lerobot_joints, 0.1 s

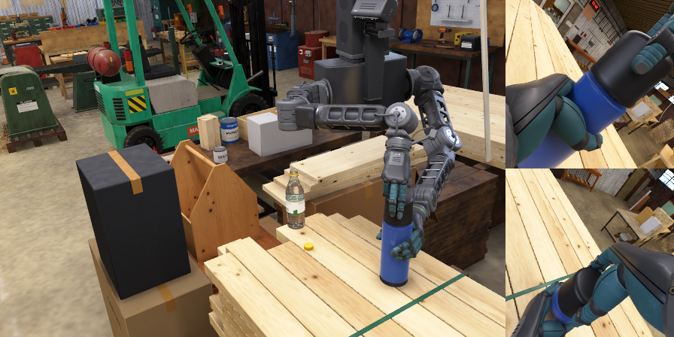R joints 98 30 -90 72 60 -87 76, 705 -221 1511, -1 0 -100, 82 -58 -1, 77, tips 15 0 126, 23 94 128, 6 89 126, -10 43 56. L joints 58 -10 -63 42 -146 6 -86, 704 -245 1397, 13 -96 -23, -99 -14 0, 53, tips 15 -16 123, 20 -91 126, 4 -78 125, -13 -83 122. Torso joints 759. Base. Camera 1625 -766 2090, -90 17 -40, 22 97 -8
{"right_j1.pos": 97.7, "right_j2.pos": 30.2, "right_j3.pos": -90.5, "right_j4.pos": 72.0, "right_j5.pos": 59.7, "right_j6.pos": -87.0, "right_j7.pos": 76.3, "right_grip.pos": 80, "right_thumb_x.pos": 14.9, "right_thumb_y.pos": -0.5, "right_thumb_z.pos": 125.6, "right_index_x.pos": 23.3, "right_index_y.pos": 93.6, "right_index_z.pos": 127.8, "right_middle_x.pos": 5.7, "right_middle_y.pos": 89.0, "right_middle_z.pos": 125.8, "right_ring_x.pos": -10.0, "right_ring_y.pos": 43.3, "right_ring_z.pos": 56.0, "left_j1.pos": 58.0, "left_j2.pos": -9.7, "left_j3.pos": -63.3, "left_j4.pos": 41.8, "left_j5.pos": -146.3, "left_j6.pos": 5.8, "left_j7.pos": -85.6, "left_grip.pos": 55, "left_thumb_x.pos": 15.0, "left_thumb_y.pos": -16.4, "left_thumb_z.pos": 123.3, "left_index_x.pos": 20.2, "left_index_y.pos": -90.7, "left_index_z.pos": 126.2, "left_middle_x.pos": 3.6, "left_middle_y.pos": -77.6, "left_middle_z.pos": 125.0, "left_ring_x.pos": -12.5, "left_ring_y.pos": -83.3, "left_ring_z.pos": 121.5, "t1.pos": 759.1, "forward.pos": 0.0, "left.pos": 0.0, "turn_left.pos": 0.0}

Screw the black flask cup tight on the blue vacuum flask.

{"right_j1.pos": 97.7, "right_j2.pos": 30.9, "right_j3.pos": -90.1, "right_j4.pos": 72.7, "right_j5.pos": 59.9, "right_j6.pos": -86.0, "right_j7.pos": 74.4, "right_grip.pos": 79, "right_thumb_x.pos": 15.1, "right_thumb_y.pos": -0.4, "right_thumb_z.pos": 126.2, "right_index_x.pos": 23.3, "right_index_y.pos": 93.0, "right_index_z.pos": 128.0, "right_middle_x.pos": 5.7, "right_middle_y.pos": 89.7, "right_middle_z.pos": 125.8, "right_ring_x.pos": -10.0, "right_ring_y.pos": 43.3, "right_ring_z.pos": 56.0, "left_j1.pos": 58.1, "left_j2.pos": -9.7, "left_j3.pos": -63.4, "left_j4.pos": 41.9, "left_j5.pos": -146.1, "left_j6.pos": 6.1, "left_j7.pos": -85.6, "left_grip.pos": 40, "left_thumb_x.pos": 17.9, "left_thumb_y.pos": -45.2, "left_thumb_z.pos": 117.2, "left_index_x.pos": 20.7, "left_index_y.pos": -79.0, "left_index_z.pos": 127.8, "left_middle_x.pos": 3.9, "left_middle_y.pos": -67.9, "left_middle_z.pos": 122.2, "left_ring_x.pos": -12.4, "left_ring_y.pos": -79.4, "left_ring_z.pos": 121.3, "t1.pos": 759.1, "forward.pos": 0.1, "left.pos": 0.0, "turn_left.pos": 0.0}
